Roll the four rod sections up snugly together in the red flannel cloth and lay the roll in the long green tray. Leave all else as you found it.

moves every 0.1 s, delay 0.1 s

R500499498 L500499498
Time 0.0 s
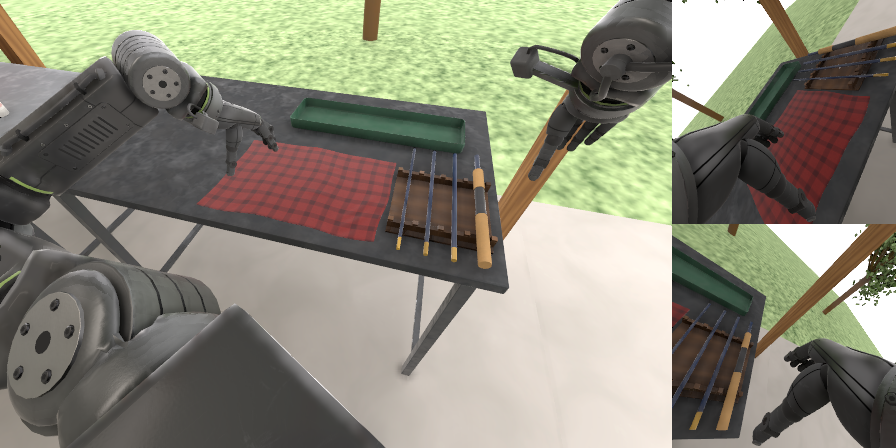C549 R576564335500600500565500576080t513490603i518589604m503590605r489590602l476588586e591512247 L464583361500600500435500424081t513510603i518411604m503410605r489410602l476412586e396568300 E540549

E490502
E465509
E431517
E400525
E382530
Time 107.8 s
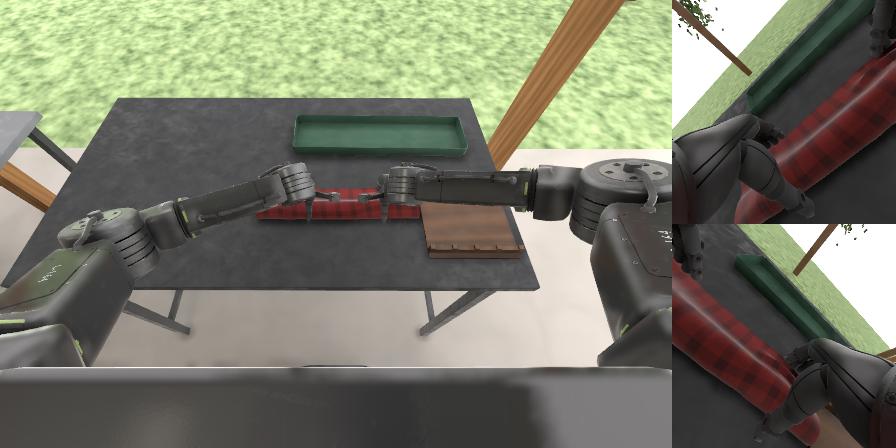C559 R533656358500600497500503600080t513492604i518586605m503587605r490587602l477585588e592577302 L486656359500600497500497400081t513508604i518413605m503414605r490413602l477417588e423596296 E500559

R500520502 L499520500
R499518500 L499518499e506504499
R499516499 L500516499e506503500
R500513499 L500513499
R500510498 L500510499
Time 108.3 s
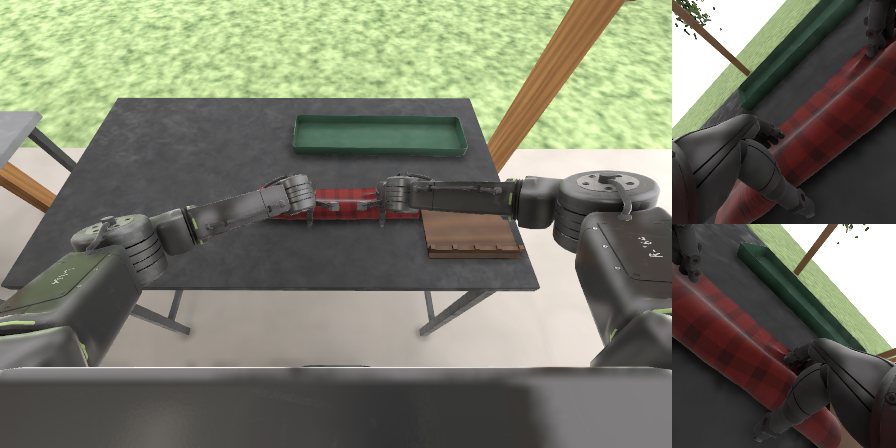C559 R533665359500600496500504600080t513492604i518586605m503587605r490587602l477585588e589583301 L486665359499600496499496400081t513508604i518413605m503414605r490413602l477417588e426599295 E500559

R500506499
L500502499
hold
hold
hold
Rm500499500
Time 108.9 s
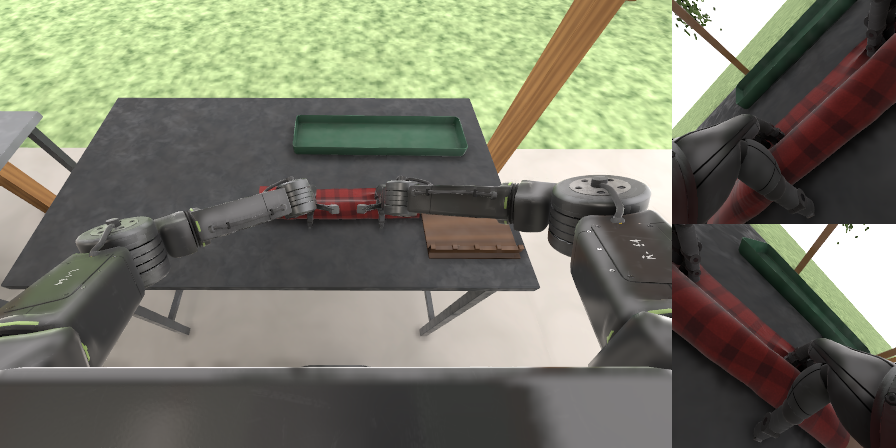C559 R533667359500600497500503600080t513492604i518586605m503587605r490587602l477585588e588584301 L486666359500600497499497400081t513508604i518413605m503413605r490413602l477417588e426600295 E500559

Rt500505501i500498500m500497500r500496500l500497501 Lt500495501i500504501m500502500r500503500l500503502
Rt500507501i500496500m500495500r500494500l500496502 Lt500493501i500506501m500505500r500506500l500505502
Ri500496500m500495500r500494500l500495502 Li500505500
Rt500505500i500495500m500495500r500494500l500495502 Lt500495500i500504500m500505500r500506500
Rt500503500i500495500m500495500r500494500l500495502 Lt500497499i500503499m500505500r500506500l500505501
Rt500503500i500495500m500494500r500494500l500495501 Lt500497500i500504500m500505500r500506500l500509501
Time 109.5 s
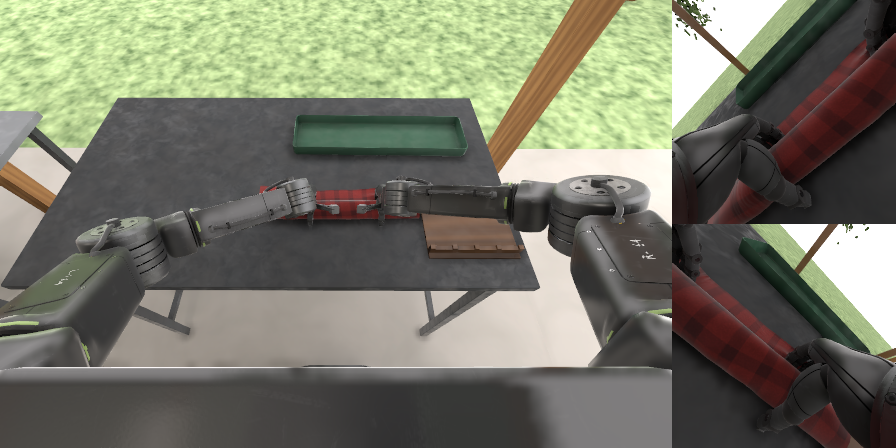C559 R533667359500600497500503600068t513500605i517580605m503582605r490579602l477576591e588584301 L486666359500600497499497400069t513500605i518420606m503418605r490420602l477422590e426600295 E500559

Rt500504500i500495500m500494500r500494500l500495500 Lt500495500i500504500m500505500r500506500
Ri500495500m500495500r500494500 Lt500494500i500505500m500505500r500506500l500506500
Rt500503500i500495500m500495500r500495500l500497500 Li500505500m500505500r500505500l500506500
Rt500503500i500495500m500495501r500495500l500496500 Lt500496500i500504500m500505500r500505500l500506500
Rt500503500i500495500m500495500r500495500l500495500 Lt500495500i500505500m500505500r500505500l500506500
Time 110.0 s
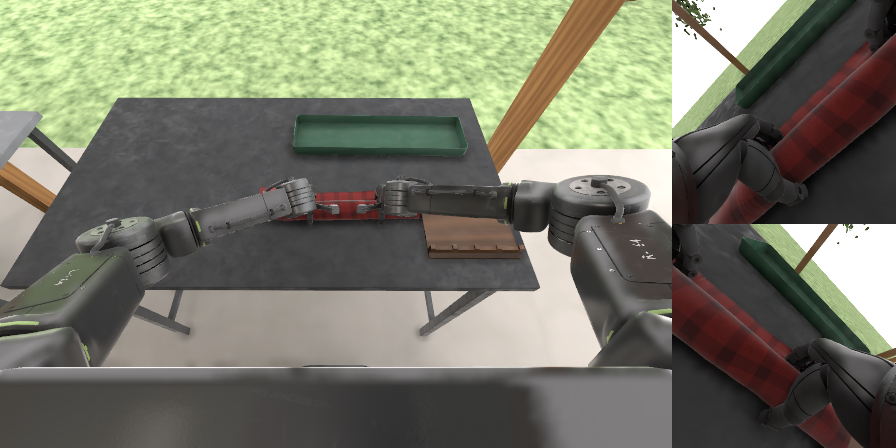C559 R533667359500600497500503600056t513504605i517572605m503574605r490570602l477570592e588584301 L486667359500600497499497400055t513494604i518427605m503426605r490429602l477434591e426600295 E500559

Rt500504500i500495500m500495500r500495500 Lt500495500i500505500m500505500r500505500l500506500
Ri500495500m500495500r500495500l500496500 L500500499t500495500i500505500m500505500r500505500l500506500
Rt500504500i500495500m500495500r500495500l500496500 L500501499t500496500i500505500m500505500r500505500l500505500
Rt500504500i500495500m500495500r500495500l500495500 Lt500496500i500505500m500505500r500505500l500505500
Rt500504500i500495500m500495500r500496500l500496500 Lt500496500i500505500m500505500r500505500l500505500
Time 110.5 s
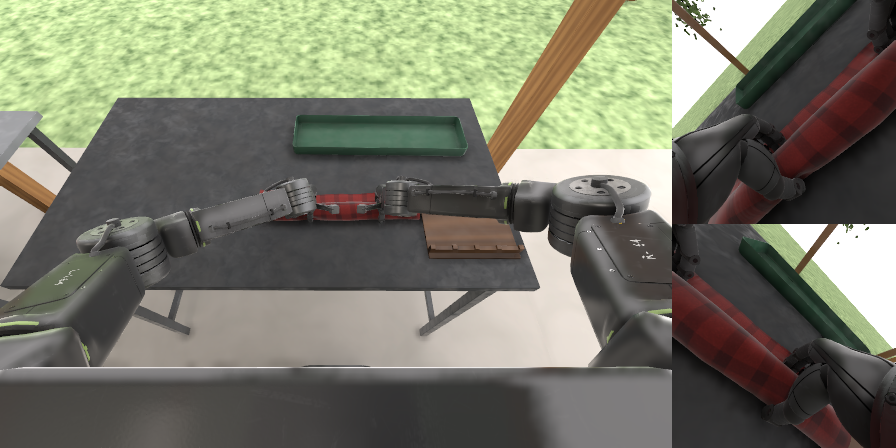C559 R533667359500600497500503600044t513509605i517565605m503566605r490563602l477563592e588584301 L486667359500600497499497400042t513488605i518433605m503433605r490436602l477442591e426600295 E500559

R500500499t500505500i500495500m500495500r500495500l500495500 Lt500495500i500505500m500505500r500505500l500505500
Ri500495500m500495500l500495500 L499500499i500505500m500504500r500505500l500505500
Ri500494500m500495500r500495500l500495500 Lt500499500i500505500m500504500r500505500l500501500
Rt500501500i500494500m500495500r500495500l500495500 Li500505500m500504500r500505500
Ri500494500m500495500r500495500l500494500 Li500505500m500504500r500505500
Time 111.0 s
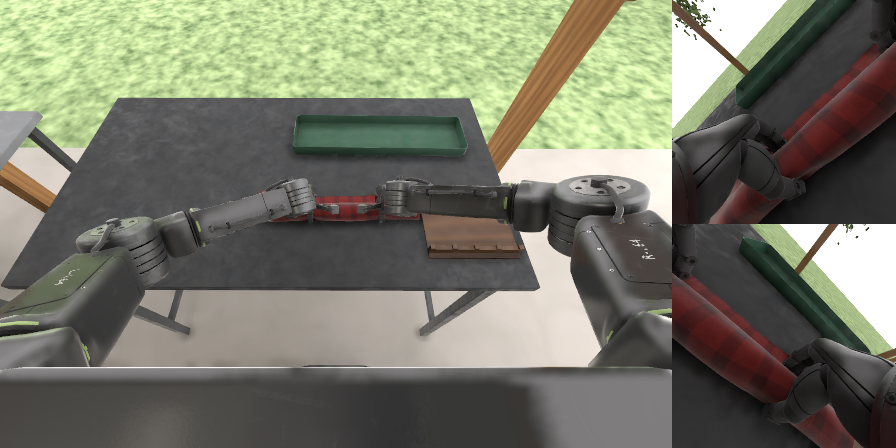C559 R533667359500600497500503600034t513511605i517558605m503559605r490558602l477557592e588584301 L486667359500600497499497400037t513489605i518440605m503440605r490443602l477444592e426600295 E500559

Ri500494500m500495500r500495500l500494500 Li500505500m500504500r500506500
R500500499i500494500m500495500r500495500l500494500 L500501498i500505500m500504500
Ri500494500m500495500r500494500l500493499 Li500505500m500504500r500507499
Ri500493500m500495500r500494500l500493499 L500500499i500506500m500505500r500508499
Rt500502500i500493500m500495500r500494500l500493499 Lt500496500i500506500m500505500r500503499
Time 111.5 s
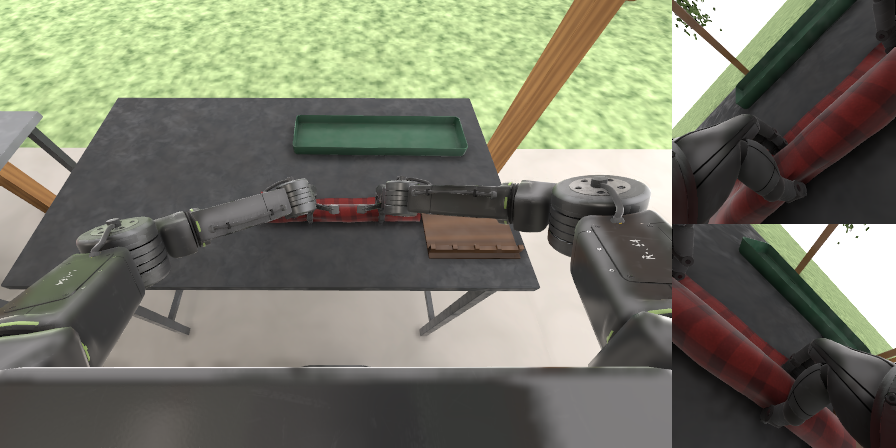C559 R533667359500600497500503600032t513506605i517550606m503551605r489551603l476551592e588584301 L486667359500600497499497400034t512492605i518446606m503446605r489446603l477444592e426600295 E500559

Rt500502500i500492499m500495500r500494499l501493500 Li500507500m500505500
Ri500491498m500495500r500493499l501493500 Lt500496500i500507499m500505500
Rt500503500i500496499m500494500r500493499l501493500 Li500503499m500506500
Rm500494500r500494499 Lm500507500
Rt499504500m500494499r501493499l501496499 Lt501497500m500507499
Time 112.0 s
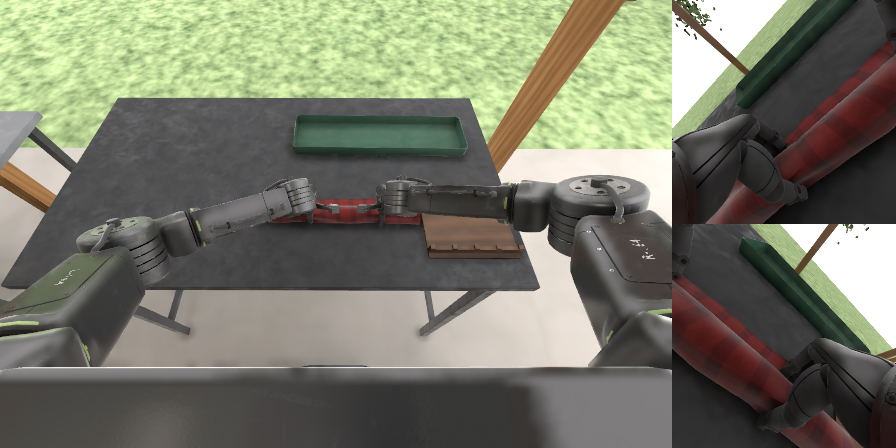C559 R533667359500600497500503600031t513500604i518545606m503544606r489545603l476543593e588584301 L486666360500600497499497400032t512495605i518449606m503450606r489448602l477444592e426600295 E500559

Rt499507500i500493498m500498499 Lt501488500i499508498m500504498r500502499l500501500
Rt500518500i499489496m501497497 Lt502478498i499512496m501506496
Rt500527498i498485494m501495496r501494497l502497499 Lt502470495i499515494m501508495r500503499l500502500
R500500499t501531497i498484493m501494496 Lt502470495i499515494m501509496
Li499516494
Rm500493497 Lt502470494m501510496l500502500
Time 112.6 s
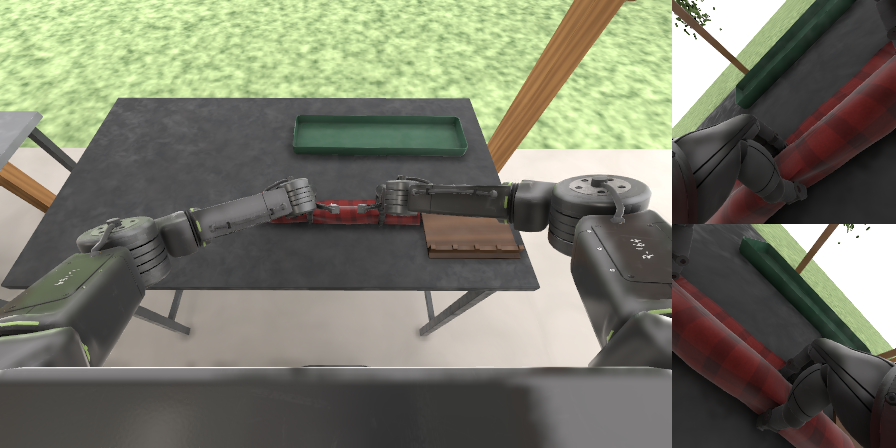C559 R533667359500600496500504600029t514500604i520543606m504542605r488542603l476542593e588584301 L486667360500600497499497400029t512494605i517452606m503451606r489449602l477446592e426600295 E500559

Li500517494m500511496
Ri499484493 Lt503470494i501518494
Lt503469494m500512496l500501500
L499500498t503468494i500519493m501512495l500501500
Rt501531496 Lm502513495
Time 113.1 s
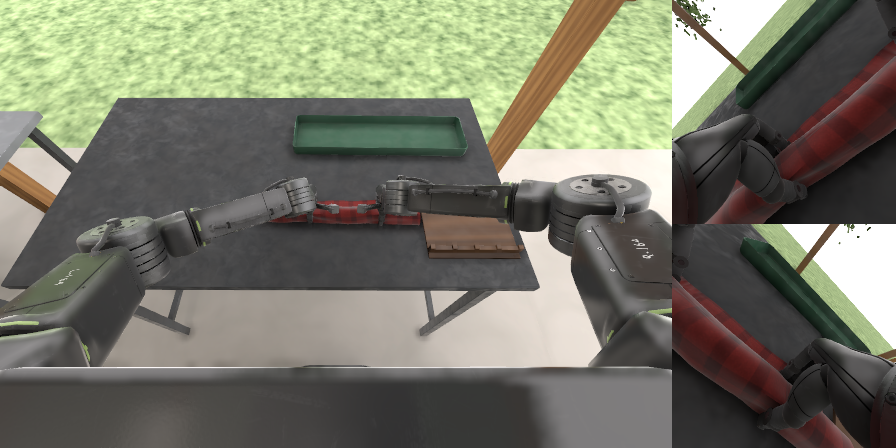C559 R533666359500600496500504600029t514501604i518543606m503542605r488542603l475542593e588584301 L486666360500600497499497400028t513494604i523454606m502452606r489450602l477448592e426600295 E500559

Ll500501500
R500500499 Lt502467493l500501500
Li497519493
Ri498483492m501492496 Ll500501500
Ll500501500
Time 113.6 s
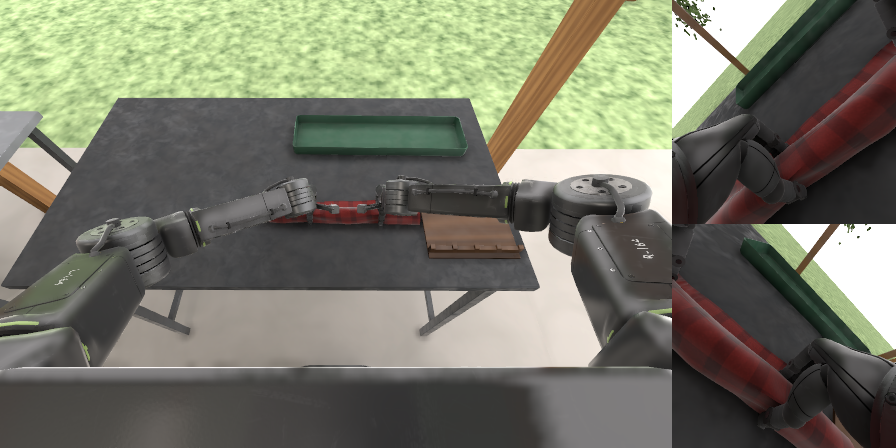C559 R533666359500600496500504600028t514501604i518543606m503542605r488542603l476542593e588584301 L486666359500600497499497400029t512494604i517452607m504453607r489450602l477449592e426600295 E500559

Li501520492
Rt501533495i497483492m500490496 Ll500501500
hold
R500500500 L499499499l500501500
R500497500t501533495m503490495 L500497499
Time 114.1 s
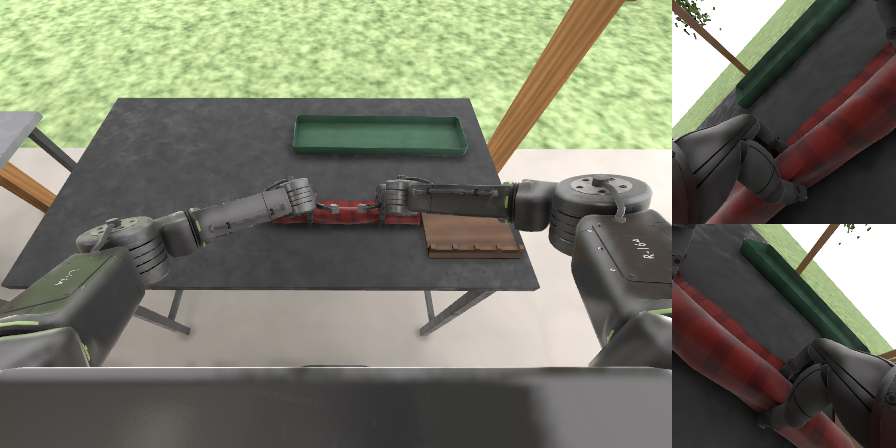C559 R533666359500600496500504600028t514502604i519543606m501541606r488542603l476542593e588584301 L486666359500600496499496400029t512495604i518453607m505453607r489451601l477450592e426600295 E500559

R500494500 L500493499l500501500
R500489499t501534495 L500489500
R500485499 L500485499l500501500
R500482499 L500482499m499512495
R500483499 L500482499l500502500
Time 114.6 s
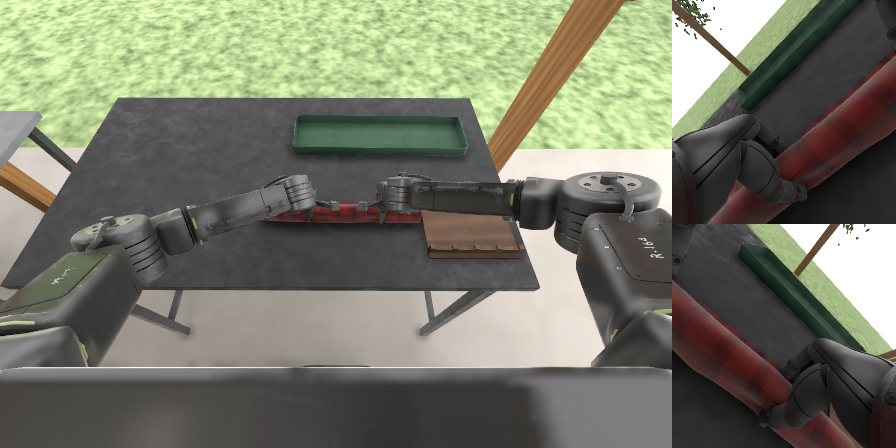C559 R533663359500600497500503600026t514503604i519543606m501541606r488542603l476542593e589582301 L486663359500600496499496400028t512495604i518454607m505454607r489451601l477451592e425599295 E500559

R500488500
Lt503465493
Li498519492l500502499
Lr501501500
hold
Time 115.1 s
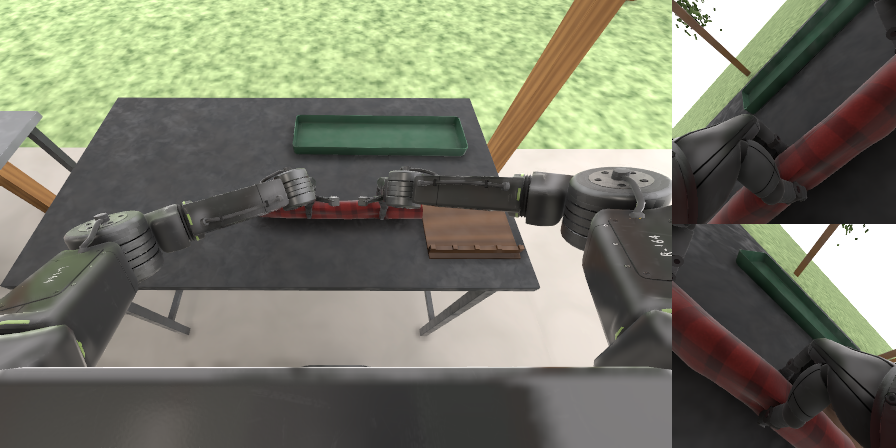C559 R533659359500600497500503600026t514503604i519543606m501541606r488542603l476542593e591580301 L486659359499600496499496400028t512495604i519454607m501454607r489451601l477451592e424597295 E500559

hold
R500493499498501500500 L499493499499500500500r500501500
R500487500496501500500 L499487500496500500500
R500479501492501500500 L499479501492500500500
R500474501488501500500e498478509 L500474501488499500500m503512494r500502500
